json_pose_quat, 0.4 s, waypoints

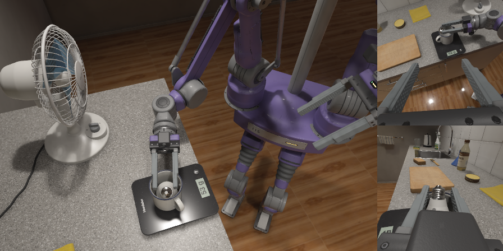R 512 -202 115, 86 50 -10, 50 -87 0, 40. L 363 66 337, 42 -61 -68, -85 -53 -5, 80. Camera 803 18 797, -56 -29 -78, -46 89 -1
{"right": {"position": [0.512, -0.202, 0.115], "rotation": [0.174, -0.717, -0.191, -0.647], "gripper": 0.040}, "left": {"position": [0.363, 0.066, 0.337], "rotation": [0.176, 0.797, -0.451, 0.362], "gripper": 0.080}}

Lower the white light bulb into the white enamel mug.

{"right": {"position": [0.503, -0.207, 0.137], "rotation": [0.173, -0.720, -0.192, -0.644], "gripper": 0.080}}
